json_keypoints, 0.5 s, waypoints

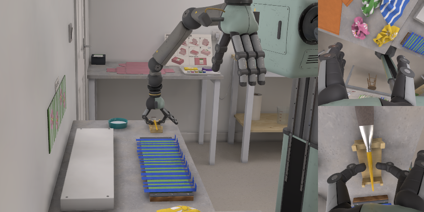R 242 -697 20, -4 1 -100, -95 31 5, 21, tips 0 -20 129, 23 102 130, 0 18 131, -23 103 129. L 547 422 528, 0 0 -100, 0 -100 0, 126, tips 0 76 145, 23 -74 147, 0 -74 147, -23 -74 147. Base. Camera 1093 1246 720, -39 -88 -27, -92 40 3
{"right": {"points": [247.3, -698.3, 139.9, 261.2, -703.4, 19.1, 222.5, -690.8, 21.0], "thumb": [0.0, -20.3, 128.9], "index": [23.0, 102.0, 129.5], "middle": [0.0, 18.2, 130.6], "ring": [-23.0, 102.6, 129.2]}, "left": {"points": [547.1, 422.3, 648.2, 546.9, 349.3, 528.1, 547.1, 495.4, 528.2], "thumb": [0.0, 75.7, 144.9], "index": [23.0, -74.1, 146.5], "middle": [0.0, -74.1, 146.5], "ring": [-23.0, -74.1, 146.5]}, "base": [0.0, 0.0, 0.000]}

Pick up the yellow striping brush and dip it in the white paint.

{"right": {"points": [247.9, -698.6, 140.4, 256.9, -702.0, 19.8, 228.0, -692.7, 21.2], "thumb": [0.0, -15.3, 128.9], "index": [23.0, 102.4, 129.5], "middle": [0.0, 13.2, 130.6], "ring": [-23.0, 102.2, 129.5]}, "left": {"points": [547.6, 422.4, 648.0, 547.3, 349.3, 528.0, 547.6, 495.4, 527.9]}, "base": [0.0, 0.1, 0.000]}
